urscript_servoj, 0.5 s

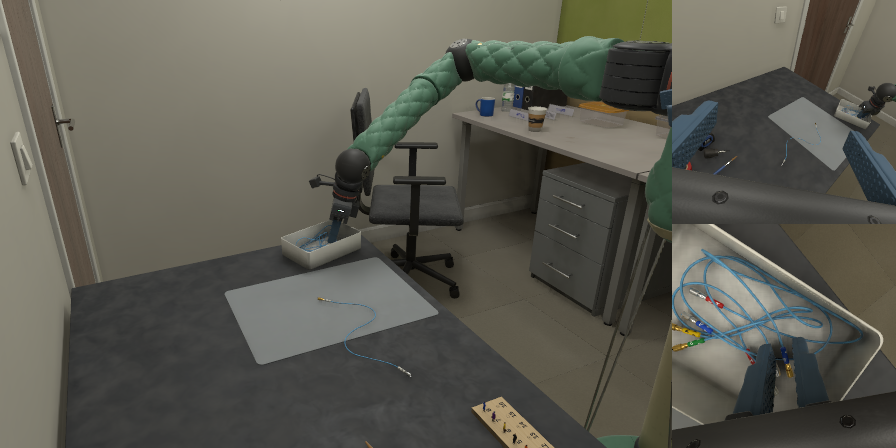R joints 93 101 -119 111 -117 59 59, 500 -755 26, 19 -20 -96, -62 -78 4, 17. L joints 48 35 -22 141 -111 71 15, 582 55 513, 48 -83 -29, -87 -49 -6, 110. Torso joints 713. Camera 1203 324 637, -50 -76 -41, -83 56 -2
servoj([1.6246, 1.7543, -2.0779, 1.9457, -2.0442, 1.0240, 1.0381]) # right
rq_move(216) # right
servoj([0.8433, 0.6186, -0.3763, 2.4577, -1.9394, 1.2443, 0.2654]) # left
rq_move(0) # left
set_torso([0.713])

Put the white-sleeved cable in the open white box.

servoj([1.6586, 1.7959, -2.0119, 1.9897, -2.0107, 1.1244, 1.0143]) # right
servoj([0.8437, 0.6190, -0.3754, 2.4583, -1.9386, 1.2445, 0.2659]) # left
